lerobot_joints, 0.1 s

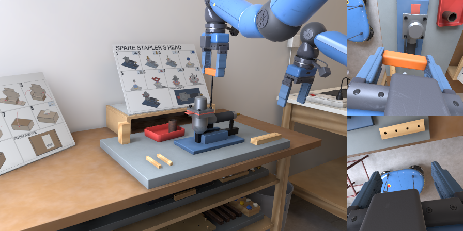R joints -8 4 109 -2 -102 9, 490 -165 203, 20 -1 -98, -3 -100 0, 94. L joints -16 44 65 0 -109 96, 649 56 297, 1 0 -100, 98 -18 0, 75. Torso joints 845. Base. Camera -100 740 419, 79 -56 -27, -57 -82 2
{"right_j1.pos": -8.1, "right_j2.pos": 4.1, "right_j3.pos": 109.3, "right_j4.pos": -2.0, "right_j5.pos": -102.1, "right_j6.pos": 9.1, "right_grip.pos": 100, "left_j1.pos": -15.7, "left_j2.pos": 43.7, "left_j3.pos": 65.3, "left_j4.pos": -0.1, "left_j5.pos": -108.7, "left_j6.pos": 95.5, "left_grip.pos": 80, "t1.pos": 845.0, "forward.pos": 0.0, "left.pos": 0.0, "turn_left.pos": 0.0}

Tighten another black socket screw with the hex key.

{"right_j1.pos": -8.1, "right_j2.pos": 4.1, "right_j3.pos": 109.4, "right_j4.pos": -2.1, "right_j5.pos": -102.1, "right_j6.pos": 9.1, "right_grip.pos": 100, "left_j1.pos": -15.8, "left_j2.pos": 43.8, "left_j3.pos": 65.2, "left_j4.pos": -0.2, "left_j5.pos": -108.8, "left_j6.pos": 121.5, "left_grip.pos": 70, "t1.pos": 845.0, "forward.pos": 0.2, "left.pos": 0.0, "turn_left.pos": 0.0}
